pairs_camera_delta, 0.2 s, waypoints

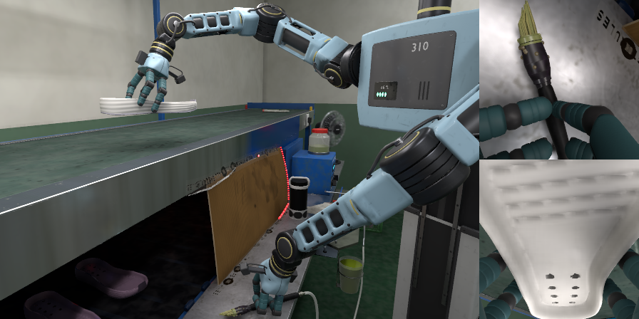R -259 -146 846, -34 93 -11, 65 15 -75, 76, tips 19 -42 131, 19 50 132, -19 45 131, -19 -39 131. L 49 349 814, -32 76 56, -7 -61 79, 0, tips 1 0 132, 19 -13 106, -19 -13 105, -19 12 106. Camera 1220, 0 -98 -21

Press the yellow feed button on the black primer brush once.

R: position x=-1 y=+0 z=+0 rotation rx=+0.0 ry=+0.0 rz=-0.1 grip=-15 thumb thumb_x=+0 thumb_y=+23 thumb_z=-4 index index_x=+0 index_y=-39 index_z=-4 middle middle_x=+0 middle_y=-38 middle_z=-7 ring ring_x=+0 ring_y=+36 ring_z=-11 | L: position x=+1 y=+0 z=-1 rotation rx=-0.2 ry=-0.1 rz=-0.1 thumb thumb_x=+0 thumb_y=-1 thumb_z=+0 index index_x=+0 index_y=+0 index_z=+0 middle middle_x=+0 middle_y=+0 middle_z=+1 ring ring_x=+0 ring_y=+0 ring_z=+0
